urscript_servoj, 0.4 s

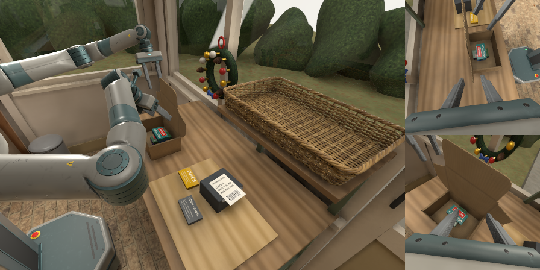R joints 89 37 -78 117 -120 80 52, 679 -91 205, 60 23 -77, 45 -89 8, 83. L joints 92 24 -67 55 -81 98 -58, 766 154 237, -2 -42 -91, -100 4 1, 50. Torso joints 635. Base. Camera 427 -770 642, 46 64 -61, 83 -56 3
servoj([1.5519, 0.6435, -1.3559, 2.0385, -2.0862, 1.3877, 0.8996]) # right
rq_move(90) # right
servoj([1.5991, 0.4250, -1.1657, 0.9661, -1.4053, 1.7117, -1.0104]) # left
rq_move(155) # left
set_torso([0.635])
set_base([0.000, 0.000, 0.0000])

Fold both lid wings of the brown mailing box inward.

servoj([1.6119, 0.7493, -1.2931, 1.8693, -1.6871, 1.3062, 0.2735]) # right
rq_move(114) # right
servoj([1.5992, 0.4245, -1.1660, 0.9650, -1.4056, 1.7119, -1.0111]) # left
set_base([0.000, 0.000, -0.0002])
